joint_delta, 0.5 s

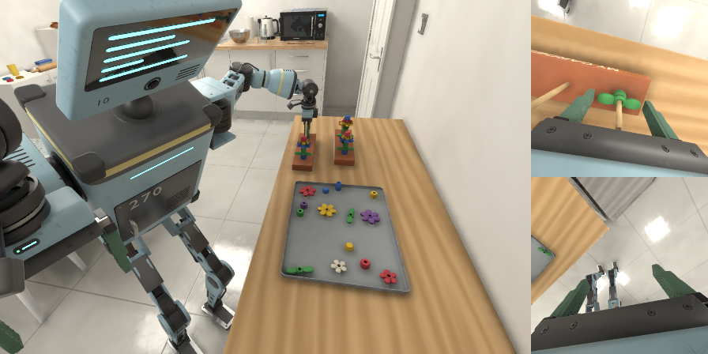R joints 11 139 39 107 137 -86 41, 420 -269 1145, 0 0 -100, 0 -100 0, 110. L joints 110 126 -99 82 -82 75 -17, 92 770 847, 1 0 -100, -46 89 0, 85. Torso joints 378. Base. Camera 712 -247 1429, -54 61 -58, 77 64 -5

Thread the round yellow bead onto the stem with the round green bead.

R499500500500500501500500 L450522652505515616465500
